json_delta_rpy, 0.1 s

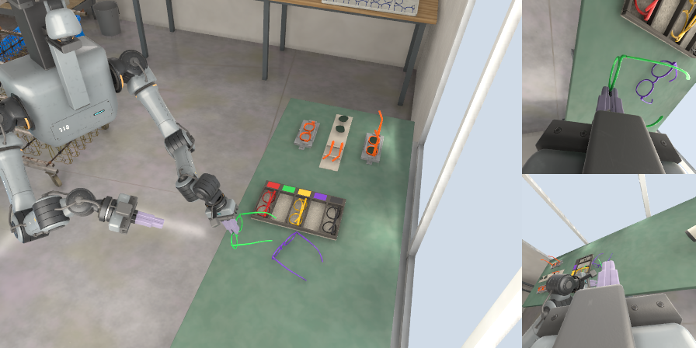R 672 -95 335, 72 62 -31, 53 -79 -31, 0. L 678 170 84, 34 23 -91, 75 52 41, 4. Base. Camera 1397 -456 1262, -50 52 -69, 71 70 2

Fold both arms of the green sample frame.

{"left": {"position": {"x": 7.5, "y": -5.3, "z": 4.8}, "rotation": {"roll": 1.0, "pitch": -2.2, "yaw": -8.0}, "grip": 0.00}}
